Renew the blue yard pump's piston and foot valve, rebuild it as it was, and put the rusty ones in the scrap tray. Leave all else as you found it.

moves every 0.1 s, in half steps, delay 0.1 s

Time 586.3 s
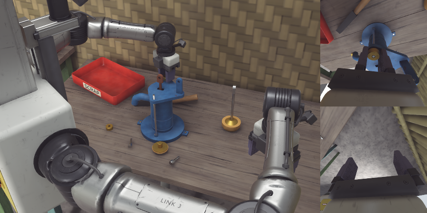C539 R558684424500600500560500420094e531649348 L495719573500600500572500431029e414662574

L500500500500384500500
L500500500501384499500e503498500
L500500500500382500500
L500500500500382500500
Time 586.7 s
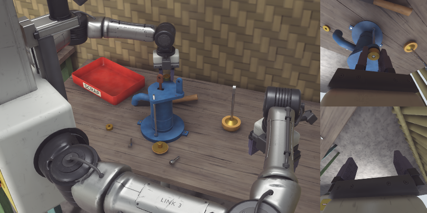C539 R558684424500600500561500420094e531649348 L495719573500600500599500512029e414662574

L500500500500384500500e503500500
L500500500500384500500
L500502500500392500510
L500502500500432500508
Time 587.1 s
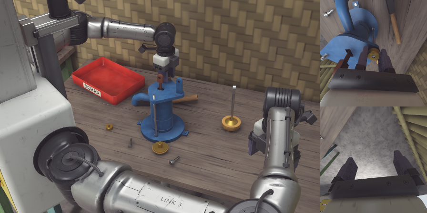C539 R558684424500600500561500420094e531648348 L495719573500600500554500584029e414662574

hold
hold
L500502500500500500500
hold
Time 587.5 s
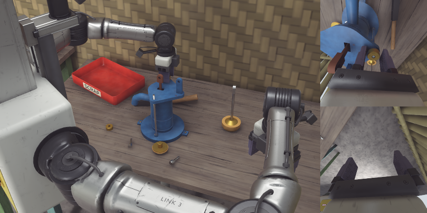C539 R558684424500600500560500420094e531648348 L495719573500600500536500593037e414663574

L500498500500508500500
L500498500500548500500e499492501
L500500500500590500500
L499500501500610500500
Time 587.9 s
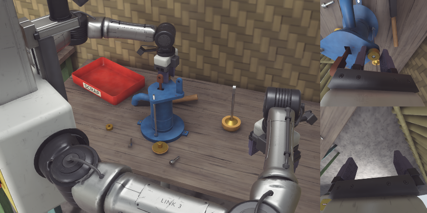C539 R558684424500600500560500420094e531649348 L495719573500600500558500582037e414662574

L501498501500614500500e501496499
L501500501500614500500
L501500499500612500500
L499504499500612500500e503498500
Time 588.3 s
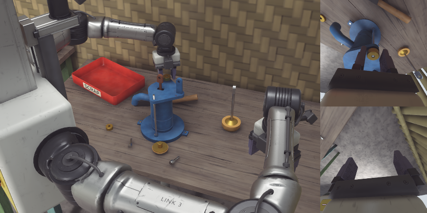C539 R558684424500600500561500420094e531648348 L495719573500600500600500509037e414662574

L500500500500612500500
L501498501500614500500
L500500500500614500500
L500500500500612500500e501496501
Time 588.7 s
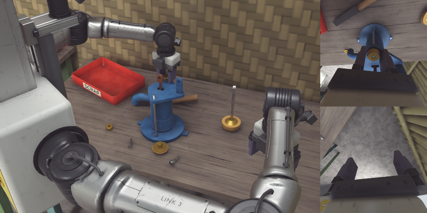C539 R558684424500600500561500420094e531648348 L495719573500600500572500431037e414662574

L500500500501606501482
L500498500500566500500
L501496499500522500500
L500502500
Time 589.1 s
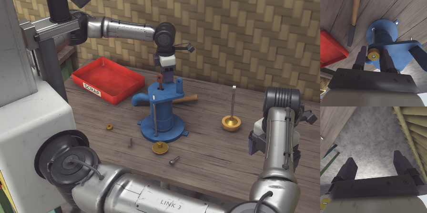C539 R558684424500600500560500420094e531650348 L495719573500600500519500402032e414662574

L500502500500500500500
hold
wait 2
L500500500500452500500
L500500500500404500500
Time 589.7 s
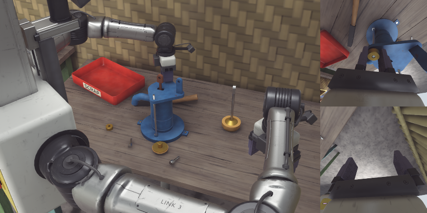C539 R558684424500600500560500420094e531650348 L495719573500600500519500402029e414662574

L500500500500388500500e497498500
L500500500500388500500
L500502500500386500500
L500500500500386500500e497498500
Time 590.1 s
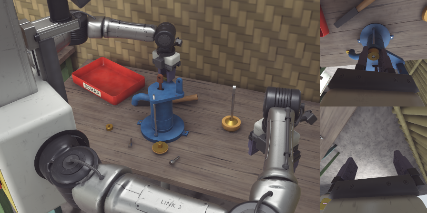C539 R558684424500600500560500420094e531650348 L495719573500600500582500443029e414662574

L500500500500386500500
L500500500500386500500
L500498500500386500500e503498500
L500498500500386500500
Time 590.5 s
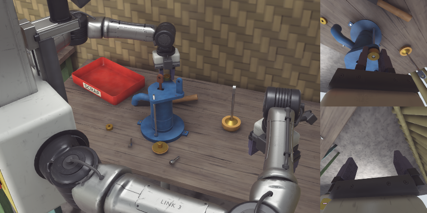C539 R558684424500600500560500420094e531650348 L495719573500600500597500526029e414663574

L500496500500386500500
L500496500500394500500e503496500
L500498500500436500500
L500498500500478500500
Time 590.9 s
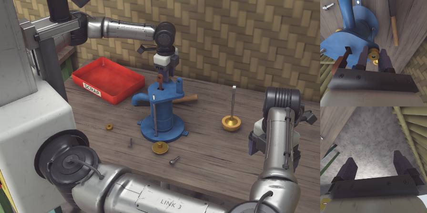C539 R558684424500600500560500420094e531649348 L495718573500600500545500589029e414662574

hold
hold
L500486500
L497474500500504500500
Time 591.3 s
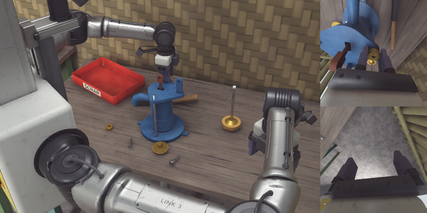C539 R558684424500600500561500420094e531649348 L495718573500600500536500593029e414662574

L473476506500518500500
L446488513500536500500
L413510519500552500500
L391528523500560500500
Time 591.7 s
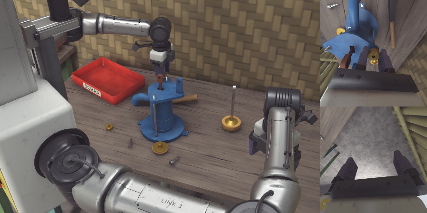C539 R558684424500600500560500420094e531649348 L489714574500600500549500587029e408660576

L380540524500564500500
L381548525499566501500e392508514
L394566523499570501500
L408582520500574500500
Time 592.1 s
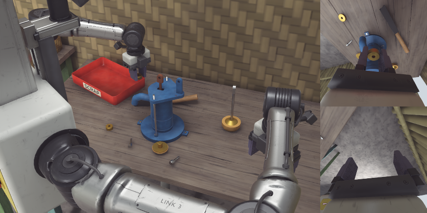C539 R558684424500600500561500420094e531650348 L464722579500600500584500555029e384662581

L426602514500578500500
L445616510500576500500
L466620508501572501500e501536496
L482614505501564501500e517534496
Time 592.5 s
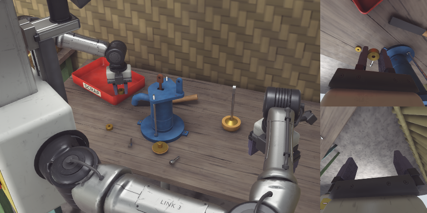C539 R558684424500600500560500420094e531650348 L447744583500600500600500501029e371670580

L492596503500548500500
L496576502500530500500
L500550500500516500500
L500530500
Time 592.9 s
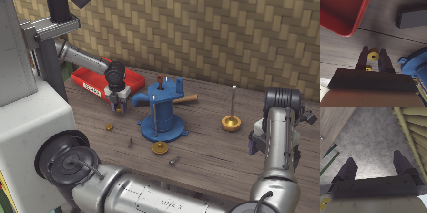C539 R558684424500600500560500420094e531650348 L444765583500600500593501464029e375677579

L500512500
hold
hold
L500502500500498500516
hold
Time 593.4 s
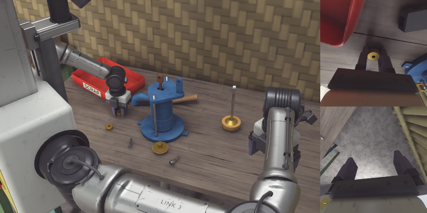C539 R558684424500600500560500420094e531650348 L445769583500600500592500462029e376679579

hold
hold
hold
hold
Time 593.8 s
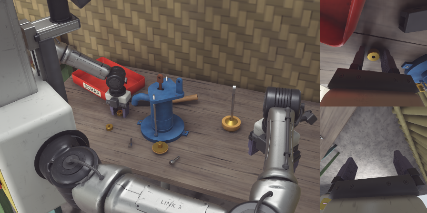C539 R558684424500600500560500420094e531650348 L445770583500600500593500463045e376679579

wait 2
L500486500
L500470500500502500500
L501444501500510500500
L503420500500522500495e476460506
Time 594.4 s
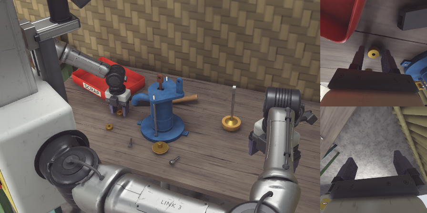C539 R558684424500600500560500420094e531650348 L444767583500600500593500462045e375678579

L505396497500534500500e481450507
L511382494500542500500e482450505
L519378490500546500500e486454504
L529378486500550500500e504454504
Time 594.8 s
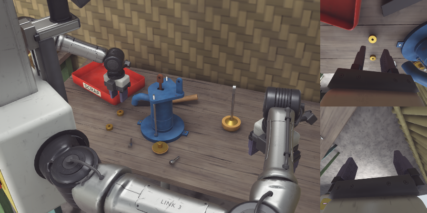C539 R558684424500600500560500420094e531650348 L446745583500600501581500441040e370668580

L543382479499552501500
L555386471499554501500
L567398463500554500500
L581412457500554500500
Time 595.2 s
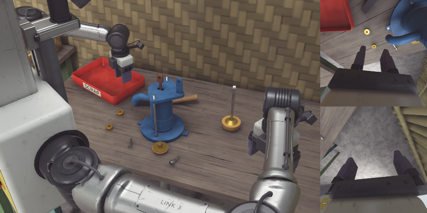C539 R558684424500600500560500420094e531650348 L454719578500600500552500415040e374659581

L592430451500550500500e595464493
L602444446500548500500
L606456444500546500500
L610464442500544500500
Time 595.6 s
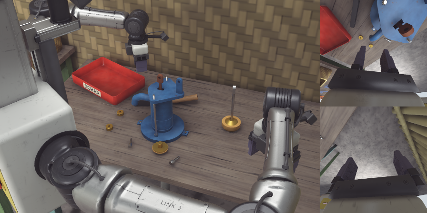C539 R558684424500600500560500420094e531650348 L474702568500600501515501401040e393652580

L608474441500546500500
L606482441500548500500e605490457
L587502454500544500500e587498459
L563520468500536500500e560510468
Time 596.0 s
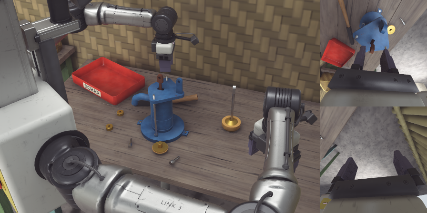C539 R558684424500600500560500420094e531650348 L498696555500600500480500402040e418649572

L530530484500522500500e527516484
L507530495
L499518501
hold
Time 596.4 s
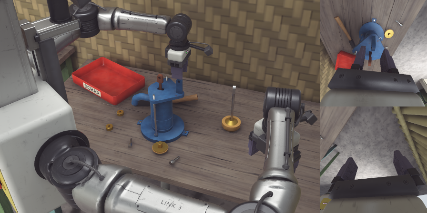C539 R558684424500600500560500420094e531650348 L507701550500600500462500408040e427652567

hold
hold
hold
hold
L500514500500500500487
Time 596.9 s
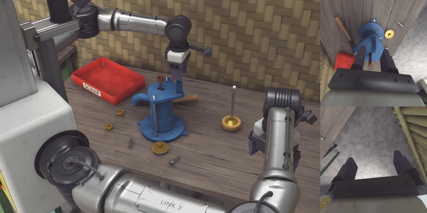C539 R558684424500600500560500420094e531650348 L507702551500600500462500407040e427652567

L500530500
L500552500
L500564500
L500554500
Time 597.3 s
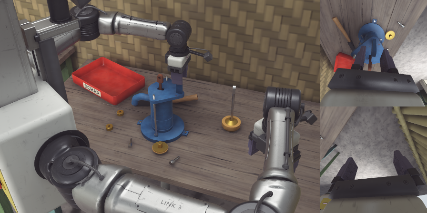C539 R558684424500600500560500420094e531650348 L507708551500600500462500407035e427656567

L500536500
L500516500
L500504500
hold
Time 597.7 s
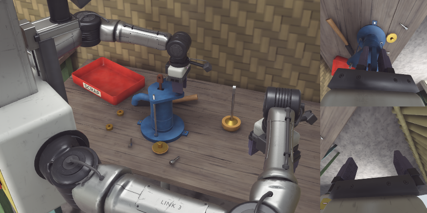C539 R558684424500600500560500420094e531650348 L507717551500600500462500407027e427661567

L500500500499500499473
hold
hold
hold
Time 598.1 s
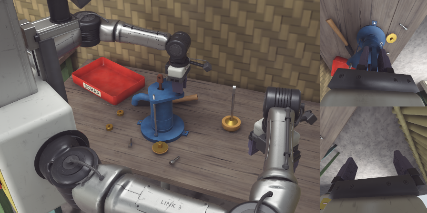C539 R558684424500600500560500420094e531650348 L507717551500600500462500407021e427661568

hold
hold
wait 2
L500488500500500500500
L500470500e501480501
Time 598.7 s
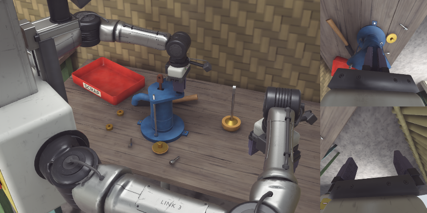C539 R558684424500600500560500420094e531650348 L507717551500600500462500407010e427661568

L501442501e497462500
L501418501
L501408501
L496404502
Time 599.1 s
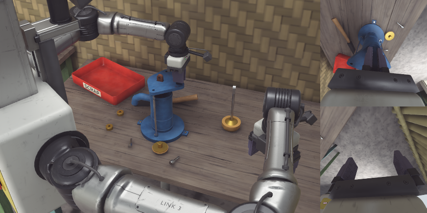C539 R558684424500600500560500420094e531650348 L507704551501600499462500407010e426655568

L468416512
L436434524e441464528
L406476534e414482539
L389510538e395504543
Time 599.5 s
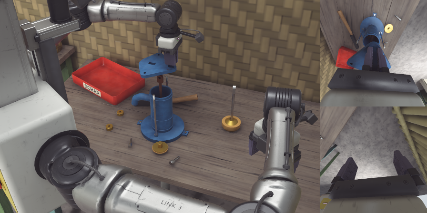C539 R558684424500600500560500420094e531650348 L497688554502600500462500407010e419647571

L383534538e388520539
L385540537e387524531
L386546538e387526522
L389550538e389526514
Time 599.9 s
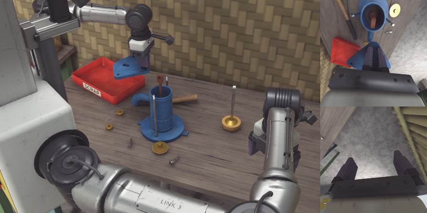C539 R558684424500600500560500420094e531650348 L472696561502600499462500407010e395650579

L393552536e394522505
L394558535e398522498
L399562533e399526493
L401570533e407524487
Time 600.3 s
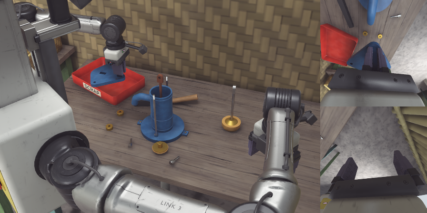C539 R558684424500600500560500420094e531650348 L448710569502600499462500408010e370656581

L410580529e420524482
L419588527e435524483
L432594522e454520486
L443602519e474520490
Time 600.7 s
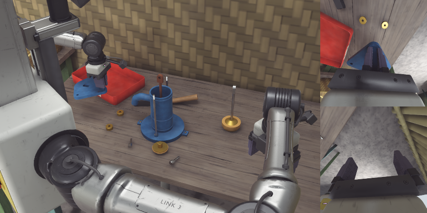C539 R558684424500600500560500420094e531650348 L429729575502600499462500408010e351662577

L457608515e493524496
L472606510e514528502
L488592505e527530505
L497570503e529522507
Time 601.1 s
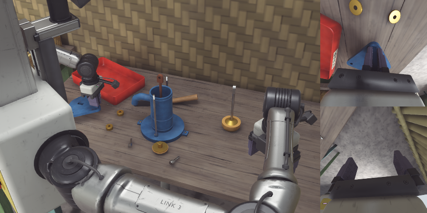C539 R558684424500600500560500420094e531650348 L421753577502600499462500408010e348667575

L500544503
L500524503
L499508501
hold
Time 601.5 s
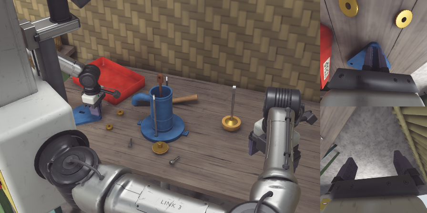C539 R558684424500600500560500420094e531650348 L421763578500600500462500407010e352671576

hold
L501502501500500500516
hold
hold
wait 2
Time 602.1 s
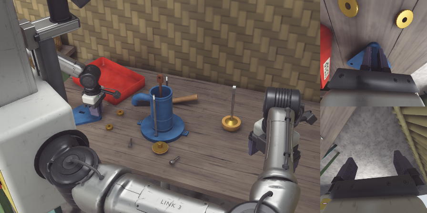C539 R558684424500600500561500420094e531650348 L421763578500600500462500407020e353671577

hold
hold
hold
L500486500
L500470500
